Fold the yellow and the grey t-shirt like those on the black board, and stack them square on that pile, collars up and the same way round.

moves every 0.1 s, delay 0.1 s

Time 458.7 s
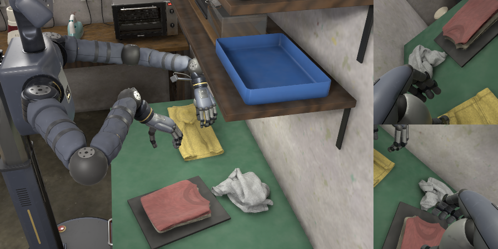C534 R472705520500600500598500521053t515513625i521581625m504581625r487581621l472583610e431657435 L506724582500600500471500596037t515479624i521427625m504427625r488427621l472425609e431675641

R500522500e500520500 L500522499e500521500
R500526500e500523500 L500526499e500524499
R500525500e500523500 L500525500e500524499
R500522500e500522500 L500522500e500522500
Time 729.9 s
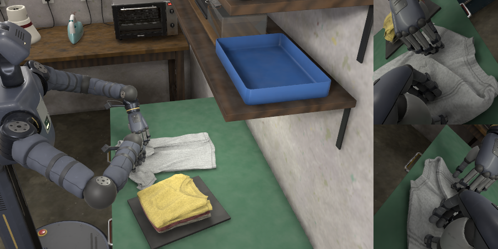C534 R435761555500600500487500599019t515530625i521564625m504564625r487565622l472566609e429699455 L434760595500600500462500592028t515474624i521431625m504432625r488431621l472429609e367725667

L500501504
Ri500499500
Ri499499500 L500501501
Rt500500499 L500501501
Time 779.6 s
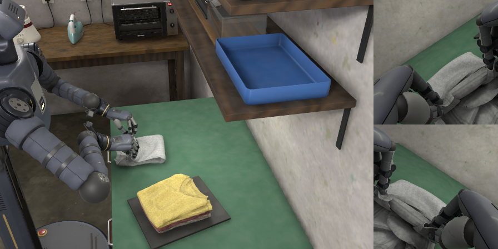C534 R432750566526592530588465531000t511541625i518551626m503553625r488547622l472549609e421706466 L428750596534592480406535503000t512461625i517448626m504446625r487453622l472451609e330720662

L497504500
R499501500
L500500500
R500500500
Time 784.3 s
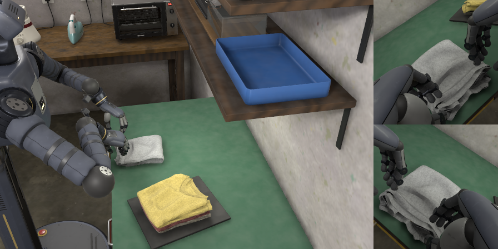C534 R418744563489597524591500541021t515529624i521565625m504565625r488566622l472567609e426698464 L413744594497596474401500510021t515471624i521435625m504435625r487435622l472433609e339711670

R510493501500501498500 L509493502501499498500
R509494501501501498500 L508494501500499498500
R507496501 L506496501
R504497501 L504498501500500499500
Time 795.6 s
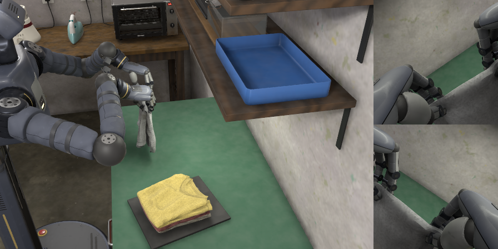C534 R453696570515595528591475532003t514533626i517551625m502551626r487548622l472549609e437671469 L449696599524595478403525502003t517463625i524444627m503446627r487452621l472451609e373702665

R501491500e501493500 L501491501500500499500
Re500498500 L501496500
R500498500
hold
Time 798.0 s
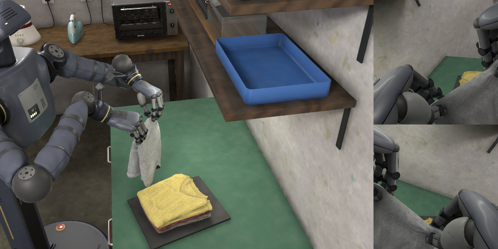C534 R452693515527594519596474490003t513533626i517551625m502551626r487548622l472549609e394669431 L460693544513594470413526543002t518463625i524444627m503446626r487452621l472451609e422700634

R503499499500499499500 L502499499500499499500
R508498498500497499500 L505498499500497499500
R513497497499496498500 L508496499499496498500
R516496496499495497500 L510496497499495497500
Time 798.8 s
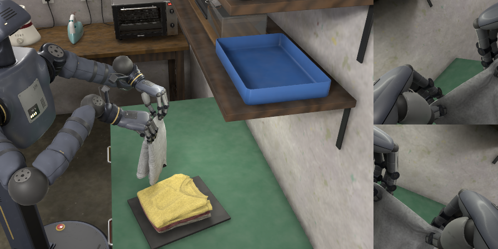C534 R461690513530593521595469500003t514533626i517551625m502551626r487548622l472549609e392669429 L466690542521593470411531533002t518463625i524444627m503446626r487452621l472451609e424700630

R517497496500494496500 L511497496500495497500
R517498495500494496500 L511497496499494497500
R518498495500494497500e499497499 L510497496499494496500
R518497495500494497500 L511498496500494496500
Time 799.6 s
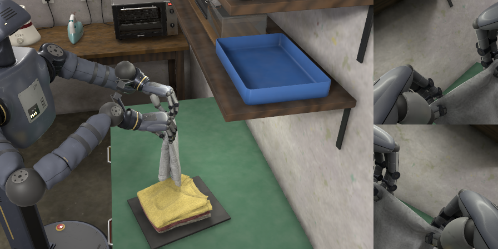C534 R477688509535590525590460517003t514533626i517551625m502551626r487548622l472549609e391669428 L477688539534590475410539517002t517462625i524444627m503446626r487452621l472451609e427700622

R517499495500494496500 L511500496500494497500
R517499495500494496500 L511499495500494497500
R517500495500495497500 L511500494500494496500
R518500496500494497500 L511500494500495496500
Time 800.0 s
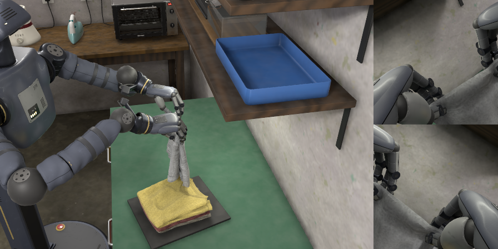C534 R485688508537589529586456525003t514533626i517551625m502551626r487548622l472549609e392669429 L482688537541589478410544509002t517462625i524444627m503446627r487452621l472451609e429700617

R518500496501494496500e504495503 L511500495500494496500
R517500495501494496500e505495504 L511500495500494496500
R517501495501494496500 L511501494501494497500
R517501495501494496500 L511501493501494497500
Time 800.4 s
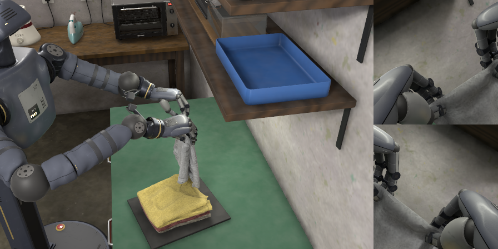C534 R493688506538587533581452533003t515533626i517551625m502551626r487548622l472549609e394667431 L488688535548586482413549502002t517462625i524444627m503445627r487452621l472451609e430700612

R517501494501494497500 L511502493501494496500
R518501494501494496500 L511502493501494496500
R518502495501494496500 L511501493501494496500e504496488
R518502495501494496500 L511501493501493496500
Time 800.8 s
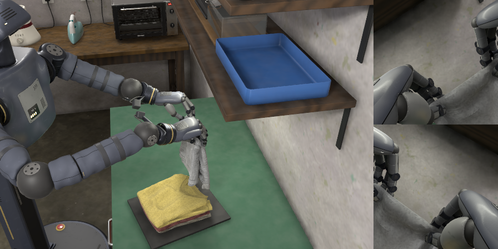C534 R501689504539584538575447539003t515533626i517551626m502551626r487548622l472549609e397668434 L493689532553584489415553495002t517462625i524444627m503445627r487452621l472451609e431700606

R518501495501494496500 L511502493501493496500
R518502495501494496500 L511502492501494496500
R517503495501493496500 L511502492501494496500
R517503495501493495500 L511503492501494496500
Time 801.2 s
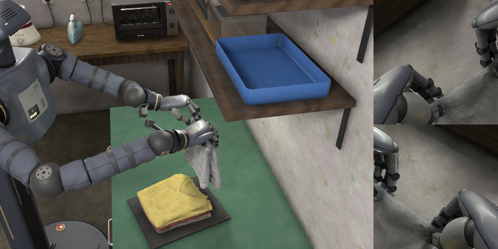C534 R509689502540581543569442545003t515534626i517552626m502551626r487548622l472549609e401675442 L499689529559581496420558487002t516462625i524444627m503445627r487452621l472451609e432698600

R516503495501494496500 L510503493501494497500
R514503496501495497500 L509503494502495497500
R510502497501497497500 L506502495501496498500
R506501498501498498500 L503501497500497498500
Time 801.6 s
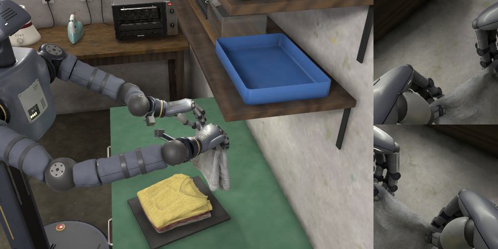C534 R516691500540578549561438550002t516534626i517552626m502551626r488548622l472549609e407679453 L503691526563578503424562482003t516462625i524444627m503445627r487452621l472451609e433698594

R503500499500499499500 L501499499
hold
hold
L500500500
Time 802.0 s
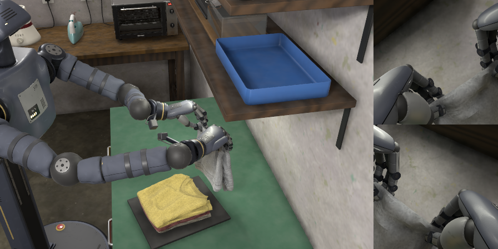C534 R518691499540577550559437550002t516534626i517552626m502551626r488548622l472549609e409678456 L504691525564577505425563480003t516462625i524444627m503445627r487452621l472451609e433697592

hold
hold
hold
hold
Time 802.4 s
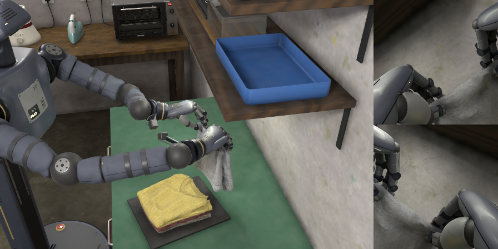C534 R518691499540577550559437550002t516534626i517552626m502551626r488548622l472549609e409678456 L505691525564577505425563480003t516462625i524444627m503445627r487452621l472451609e433697592

hold
hold
hold
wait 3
R500504500 L499505500
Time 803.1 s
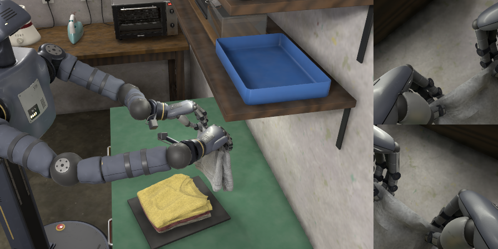C534 R518691499540577550559437550002t516534625i517552626m502551626r488548622l472549609e409678456 L505691525564577505425563480003t516462625i524444627m503445627r487452621l472451609e433697592

R500510500 L499510500
R499515500 L500515500
R499518500 L500518500e497505503
R500519501 L499519500501500500500
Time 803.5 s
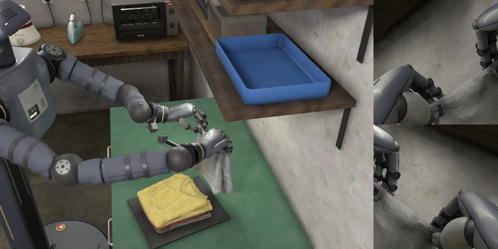C534 R518695499540577550559437550002t516534625i517552626m502551626r488548622l472549609e408680457 L504695525564577504425563480003t516462625i524444627m503445627r487452621l472451609e432699592

R500517501 L499517500
R499515500 L499515500
R498512499 L499513500
R498509499 L499510499
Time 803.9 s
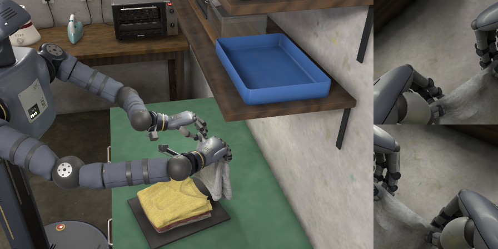C534 R518703499540577550559437550002t516534625i517552626m502551626r488548622l472549609e408683458 L504703525564577505425563480003t516462625i524444627m503445627r487452621l472451609e430702593

R498508499 L498507499
R497505498 L496505498
R494503497 L493503497
R489502494e490505482 L488502494
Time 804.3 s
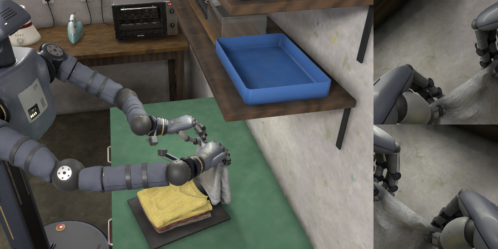C534 R517706499540577550559437550002t516534625i517552626m502551626r488548622l472549609e407686458 L504706525564577505425563480003t516462625i524444627m503445627r487452621l472451609e429704593

R485502492 L485501493
R484502492 L485501492
R484502494 L485502493
R486503494 L486504494
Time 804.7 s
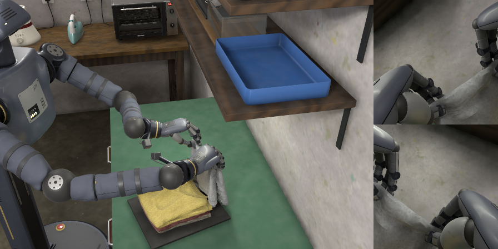C534 R512707496540577549559437550002t516534625i517552626m502551626r488548622l472549609e402689450 L498707522564577505425564480003t516462625i524444627m503445627r487452621l472451609e428706591

R487504494 L487505494e498502497
R487505494 L487505494
R488505493 L488505494
R488506494 L488506494
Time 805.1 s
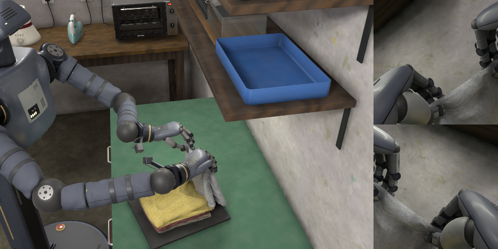C534 R506709493540577550559437550002t516534625i517552626m502551626r488548622l472549609e396692443 L492709519564577505425564480003t516462625i524444627m503445627r487452621l472451609e427707589

R488506494 L488506494
R488506494 L488506494
R488507494 L488507494
R488507495 L488507495500500501500
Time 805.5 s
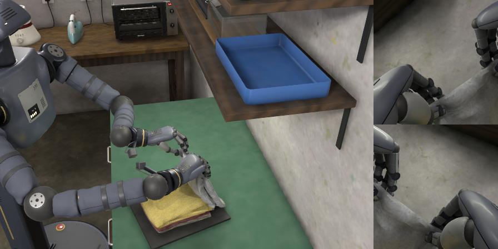C534 R500712490540577550559437550002t516534625i517552626m502551626r488548622l472549609e391695439 L487712516564577505425564480003t516462625i524444627m503445627r487452621l472451609e425709587

R489508495500499501500 L489507495
R489508494 L489508495
R489508495 L489509494499500500500
R489508495 L489508494499500501500
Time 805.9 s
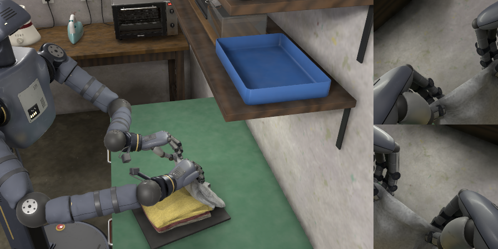C534 R495716488539577550559437551002t516534625i517552626m502551626r488548622l472549609e387697436 L482716514563577505425563480003t516462625i524444627m503445627r487452621l472451609e423712585

R489508495500500501500 L489508495
R489508495499500501500 L489508495
R489508495499500501500 L489508495e497502497
R490509495 L489508495499500501500e498502497
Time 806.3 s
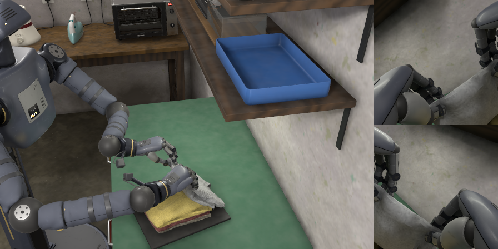C534 R491719485539578549559438551002t516534625i517552626m502551626r488548622l472549609e382699433 L477719511563578504424562480003t516462625i524444627m503445627r487452621l472451609e420714583

R490509495500500501500 L490509495
R490509495 L490509495500500501500
R490508495499500501500e491499493 L490509495500500501500
R491508495 L490508496499500501500
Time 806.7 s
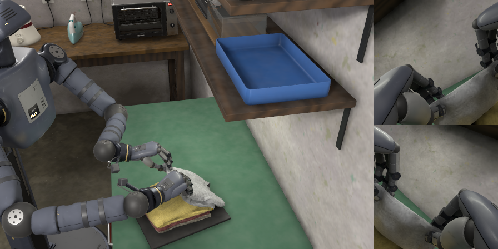C534 R486723483538579549560439551002t516534625i517552626m502551626r488548622l472549609e378701431 L473723509562579504423561479003t516462625i524444627m503445627r487452621l472451609e419715582

R492507496500500501500 L492507497499500501500
R494506498500500501500 L494506497
R496504498 L496504498
hold
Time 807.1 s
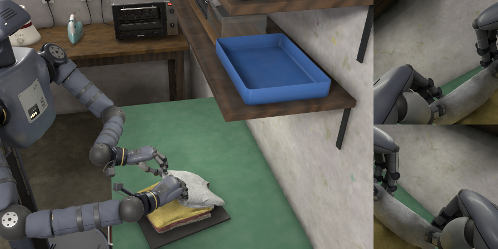C534 R483727481537580548561440552002t516534625i517552626m502551626r488548622l472549609e375701429 L469727507561580503423560479003t516462625i524444627m503445627r487452621l472451609e416717580

hold
L500500500
hold
R499500500
R498501499 L498501499500500501500
R496502498 L495502498
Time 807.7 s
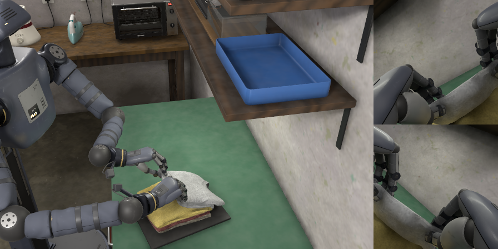C534 R482727481537580548561440552002t516534626i517552626m502551626r488548622l472549609e375701428 L469727507560580503422559479003t516462625i524444627m503445627r487452621l472451609e416717580

R493504498499500501500 L493504497
R492505497 L492505497499500500500
R492506496500500501500 L492506497499500501500
R492506496500500501500 L492506496
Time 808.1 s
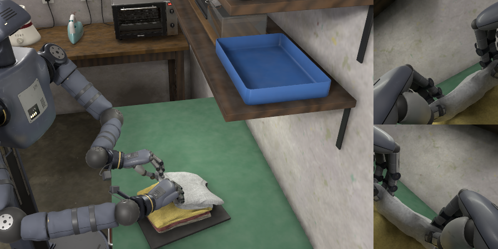C534 R479729479536580547562442552002t516534626i517552626m502551626r488548622l472549609e372701427 L466729505559580502422558478003t516462625i524444627m503445627r487452621l472451609e415718579

R492506496 L492506496500500501500e499500497
R492507496499500501500 L492506496e502497497
R492507496 L493506496499500501500e502497498
R493507497500500501500 L493507497e501498498
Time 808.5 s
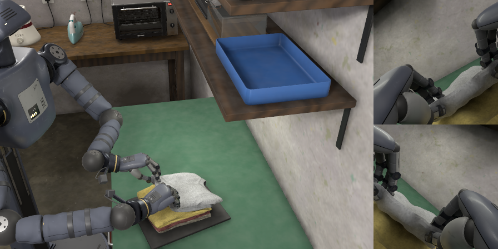C534 R476732478535581547563443553002t516534626i517552626m502551626r488548622l472549609e369702426 L462732504558581502421557478003t516462625i524444627m503445627r487452621l472451609e414718578

R493507497500500502500 L493507497500500501500e501498498
R493507497 L493508497500500502500e501498497
R493507497499500501500 L493508497499500502500e501498497
R494508497499500501500 L493508497e501498498
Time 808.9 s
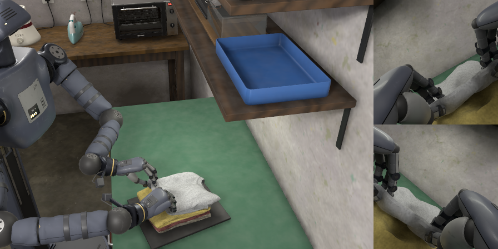C534 R473736476533582546564444553002t516534626i517552626m502551626r488548622l472549609e367703425 L459736502557582501420555478003t516462625i524444627m503445627r487452621l472451609e415718577

R495507497499500501500 L494507497499500501500e502498498
R495506498 L496506498e502497498
R496505499500500501500 L497505499500500501500e503497498
R498504499 L497503499500500501500e503496499
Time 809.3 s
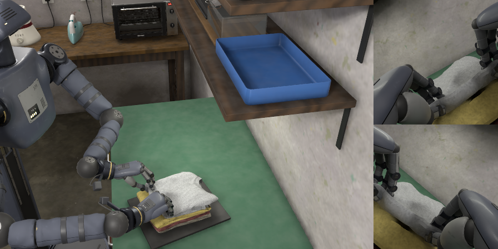C534 R470739475532583545565446554002t516534626i517552626m502551626r488548622l472549609e365703424 L457739501556583500419554477003t516462625i524444627m503445627r487452621l472451609e415717576

R499502499 Le502498499
L500500500
hold
hold
R499501500 L499501500i496517493
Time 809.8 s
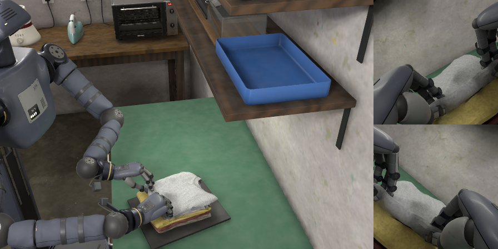C534 R470739475532583546565446553002t516534626i517552626m502551626r488548622l472549609e364703424 L456739501555583500419554477003t516462625i524444627m503445627r487452621l472451609e416716575

R498503499499500501500t502524491i503489496m502497497r499504500l499505501 L498503499t501480491i496511495m501506496r500496501l499496501
R496504498499500502500t500507496i504503499m501509499r500509500l498512501 L496503498499500502500t500497497i498497499m501495498r499486501l498486501
R495503498498500504500t499493499i503515500m501513500r499519500l499518501 L495503498498500504500t500511499i498489499m501490498r500483501l500481500
R495503498497500505500t498490499i501515499m500516500r500514500l501517500 L495502497497500505500t500514500i499488499m500488499r500484500l501484499e500499499
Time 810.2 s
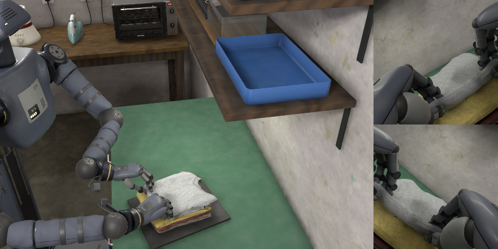C534 R469741474530584545566448554006t517535625i520556627m504556626r487554622l471556610e364703424 L455740500553585499418552476006t515462624i522441626m504441626r486444622l471442610e415716575

R495501497497500505500t498488500i501514498m501513499r501508499l502511499 L494502497497500505500t499515501i499489499m500489500r501490499e502497499
R493502497497500506500t499494500i500506499m500506499r501506499l501506499 L493502497497500505500t499507501i500496500m500495501l501495499e502497498
R491502496497500506500t500498500i500501500m500501500 L492502496498500505500t500502500m500499500l500498500e502498498
R492502496498500504500t500501500l500501500 L492501496498500505500t500499500i500501500m500501500e500499497
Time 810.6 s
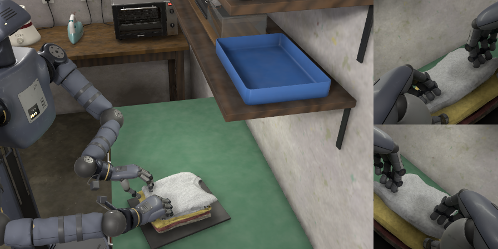C534 R466742473523589540570456556032t515524624i521570625m504570625r488567621l472571609e364699421 L452742499547588496414544474032t515477625i521430625m504430625r487431621l473429609e416716575

R494501497499500503500 L494501497498500504500i500501500e499500498
R497497499 L497498499e502497499
R500494500 L500494501e506494499
R502491501 L502491502e508492500
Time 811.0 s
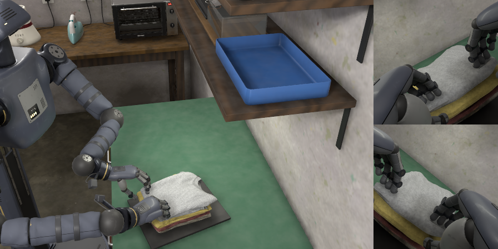C534 R464741471520590539572460557030t515525624i521569625m504569625r488569621l472571609e363697420 L450741497543590494412540474030t515476624i521431625m504431625r487431621l472429609e416715574

R502489501 L503490502e508491500
R503489502 L502489501e506492500
R503491502 L502490501
R503492502 L503491502
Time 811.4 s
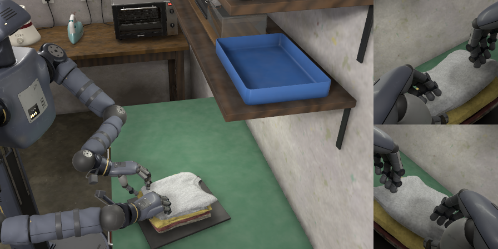C534 R465737472520590539572460557029t515525624i521569625m504569625r488569621l472571609e364695419 L451737498543590494412540474030t515476624i521431626m504431625r487431621l472429609e419711574

R503492502 L504492502e500501501
R504491503 L504492502e500502501
R504492503 L504492502
R504492503 L505492503
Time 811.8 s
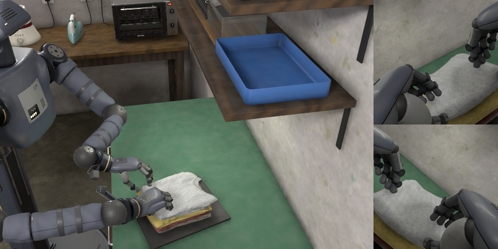C534 R466733473520590539572460557029t515525624i521569625m504569625r488569621l472571609e365694419 L453733499543590494412540473030t515476624i521431626m504431625r487431621l472429609e420711574

R505492502 L505493503
R506492502 L506493503
R506493503 L506492503
R505494503e507495501 L505493503
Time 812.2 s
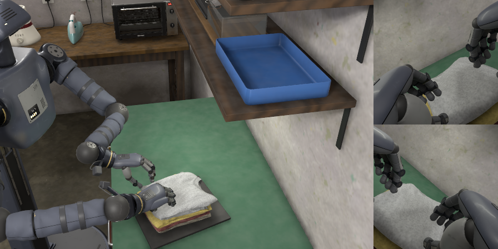C534 R469730474519590539572460557029t515525624i521569625m504569625r488569621l472571609e367693419 L455730500543590494412540473030t515476624i521431626m504431625r487431621l472429609e421710575

R505494502 L504495502
R504495502 L504496502
R502498502 L503497501
R501499501
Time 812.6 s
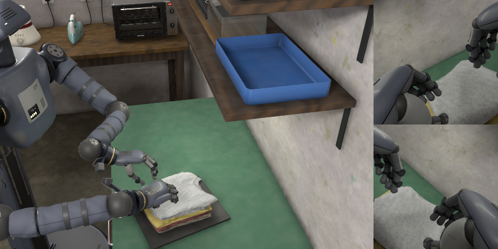C534 R471728475520590539572460557029t515525624i521569625m504569625r488569621l472571609e370691420 L457728501543590494412540474030t515476624i521431626m504431625r487431621l472429609e423709576

hold
hold
hold
R500501500499498501500t500491500i500508500m500508500r500509500l500509500 L500502501500501501500t500508500i500492500m500492500r500491500l500491500
R500504500498497502500i500509500 L500504500500502502500t500509500m500491500
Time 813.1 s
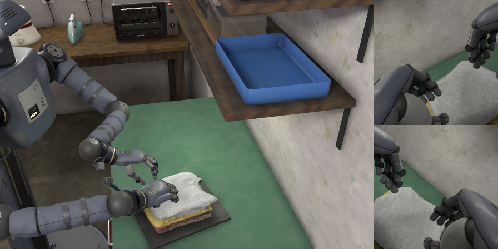C534 R471728475519590539572460557030t515525624i521569625m504569625r488570621l472572609e370691420 L457728501543590494412540474030t515476624i521431626m504431625r487430621l472428609e423709576

R499506501497497502500i500507500m500507500 L500506500500503503500i500493500
R499508500496496503500 L500508500499504504500t500503500
R499509500497496503500 L499509500499504505500
R499509501497497503500 L499509500499504505500
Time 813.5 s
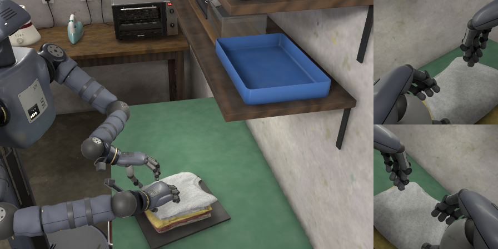C534 R470731475514592536570465563046t515516624i521577625m504578626r488578621l472580609e372691421 L457731501537592491409535478047t515484624i521423626m504422625r487422621l472420609e423710579

R499510500497497503500 L500509500499503504500
R500509500498497503500 L500510500499502503500
R500510500498499503500 L500510500499501503500
R500510501498500503500 L500510500499501503500
